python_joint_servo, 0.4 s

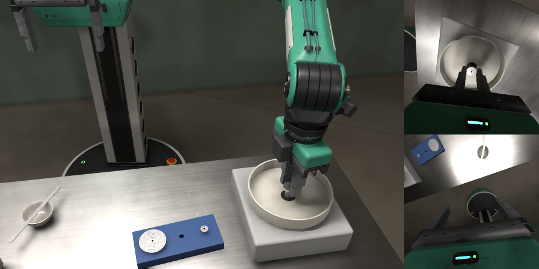R joints 114 2 -99 77 -65 88 -107, 569 105 314, 0 0 -100, 0 -100 0, 110. L joints 94 50 -106 59 100 -79 -66, 710 511 98, 0 -2 -100, 96 28 -1, 24. Torso joints 654. Camera 1177 342 589, -78 1 -62, 1 100 0
right.servo_j([1.996, 0.036, -1.722, 1.345, -1.130, 1.543, -1.870])
right.gripper.move(0.110)
left.servo_j([1.633, 0.871, -1.859, 1.031, 1.747, -1.381, -1.146])
left.gripper.move(0.024)
torso.move(0.654)

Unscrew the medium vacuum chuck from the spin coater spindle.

right.servo_j([1.995, 0.036, -1.722, 1.345, -1.131, 1.542, -1.870])
left.servo_j([1.662, 0.862, -1.918, 1.030, 1.779, -1.362, -0.237])
left.gripper.move(0.000)
